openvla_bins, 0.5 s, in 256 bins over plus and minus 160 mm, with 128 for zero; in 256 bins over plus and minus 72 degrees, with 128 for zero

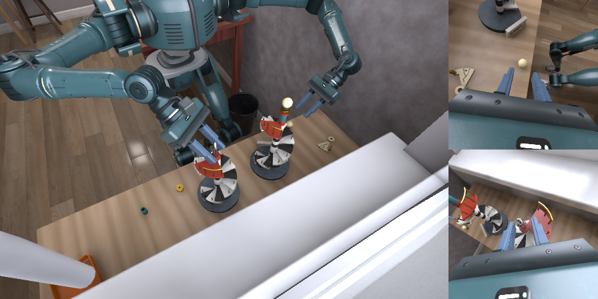R -22 6 533, 65 65 40, -45 75 -49, 33. L 290 -144 836, -61 68 40, -48 -72 50, 37. Base. Camera 677, -1 -57 -82

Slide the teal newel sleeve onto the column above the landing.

112 111 118 128 128 128 67 128 128 128 128 128 128 86 128 128 128
